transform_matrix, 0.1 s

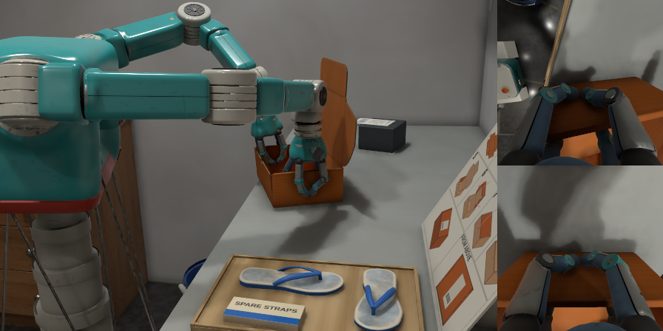R 554 -30 36, -1 -1 -100, -73 69 0, 33, tips 0 -10 120, 10 0 122, 0 36 122, -36 0 122. L 518 207 42, 23 1 -97, 67 72 17, 10, tips 0 11 123, 12 0 122, 0 -12 123, -12 0 122. Base. Camera 310 -1129 447, 10 95 -30, 99 -12 -4
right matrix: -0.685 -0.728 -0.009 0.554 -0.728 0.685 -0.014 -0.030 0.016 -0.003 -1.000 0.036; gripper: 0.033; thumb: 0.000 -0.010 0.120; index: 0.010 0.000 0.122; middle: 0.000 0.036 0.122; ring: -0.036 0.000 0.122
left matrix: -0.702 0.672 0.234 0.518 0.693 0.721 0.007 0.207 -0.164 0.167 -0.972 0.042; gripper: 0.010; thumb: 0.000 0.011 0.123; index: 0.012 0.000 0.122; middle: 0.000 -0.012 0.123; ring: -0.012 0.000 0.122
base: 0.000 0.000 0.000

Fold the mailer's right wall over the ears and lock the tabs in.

right matrix: -0.684 -0.730 -0.008 0.554 -0.730 0.684 -0.014 -0.028 0.016 -0.004 -1.000 0.036; gripper: 0.000; thumb: 0.000 0.005 0.110; index: -0.016 0.000 0.101; middle: 0.000 0.012 0.115; ring: -0.012 0.000 0.114
left matrix: -0.702 0.674 0.229 0.518 0.694 0.720 0.009 0.207 -0.159 0.165 -0.973 0.039; gripper: 0.000; thumb: 0.000 -0.012 0.107; index: -0.019 0.000 0.098; middle: 0.000 0.022 0.095; ring: 0.022 0.000 0.090
